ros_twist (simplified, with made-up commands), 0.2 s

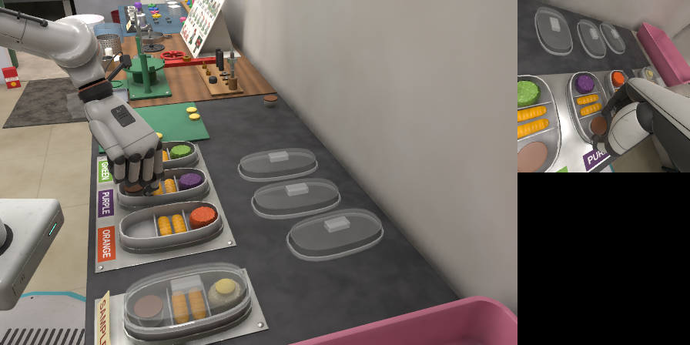R 412 76 46, -17 11 -98, 83 -52 -20, 31, tips 21 30 177, 21 103 178, 9 61 104, -14 56 92, -30 55 84. Base. Camera 666 -704 563, 1 84 -54, 100 -1 1

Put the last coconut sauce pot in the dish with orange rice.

twist: {linear: {x: 0.000, y: 0.000, z: 0.000}, angular: {x: 0.00, y: 0.00, z: 0.00}}
gripper: {position: 0.031}
thumb: {thumb_x: 0.000, thumb_y: 0.000, thumb_z: 0.000}
index: {index_x: 0.000, index_y: 0.000, index_z: 0.000}
middle: {middle_x: 0.000, middle_y: 0.000, middle_z: 0.000}
ring: {ring_x: 0.000, ring_y: 0.001, ring_z: 0.006}
little: {little_x: 0.000, little_y: 0.000, little_z: 0.000}
cmd_vel: {linear: {x: 0.000, y: 0.000}, angular: {z: 0.00}}
